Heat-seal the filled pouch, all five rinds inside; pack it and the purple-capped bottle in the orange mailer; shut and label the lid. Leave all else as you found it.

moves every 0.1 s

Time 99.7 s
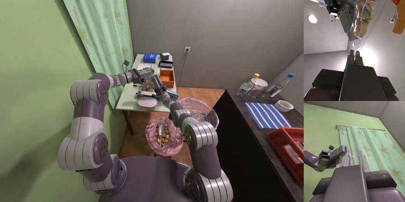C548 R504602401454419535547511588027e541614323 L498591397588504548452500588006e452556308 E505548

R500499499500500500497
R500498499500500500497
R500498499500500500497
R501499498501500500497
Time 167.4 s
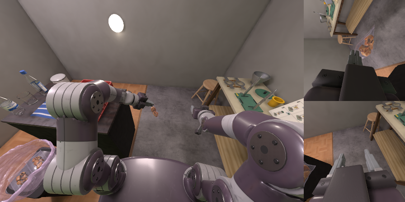C548 R572624347519558579598497479062e551537259 L502627359572562531445578472002e458544290 E505548

B501499500
B502499500
hold
B502499499
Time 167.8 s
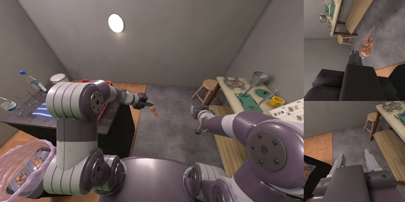C548 R572624347519558579598497479062e551537259 L502627359572562531445578472002e458544290 E505548

B503498499
B503498499
B503498499
B503498499
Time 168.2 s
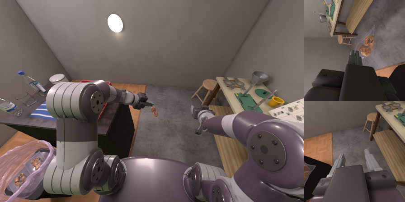C548 R572625347519558579598497479062e551537259 L502627359572562531445578472002e458544290 E505548

B504498499
B504498499
B504498499
B504498499
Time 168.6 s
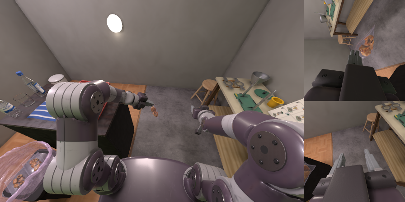C548 R572624347519558579598497479062e551537259 L502627359572562531445578472002e458544290 E505548

B504498499
B505498499
B505498499
B505497499
